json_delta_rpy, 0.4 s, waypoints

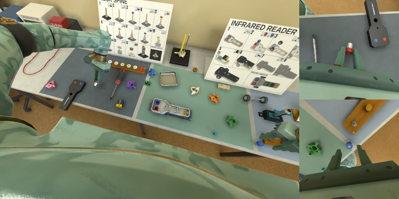R 299 -446 864, -1 0 -100, -56 -83 0, 44. L 415 390 841, -54 21 -82, 35 94 0, 21. Base. Camera 124 15 1361, 43 11 -90, 25 -97 0

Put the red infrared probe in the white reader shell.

{"right": {"position": {"x": -0.3, "y": 0.5, "z": 0.5}, "rotation": {"roll": -0.1, "pitch": 0.0, "yaw": 0.0}}, "left": {"position": {"x": -3.5, "y": 1.6, "z": 4.3}, "rotation": {"roll": -11.5, "pitch": -28.1, "yaw": 2.7}, "grip": 0.00}}
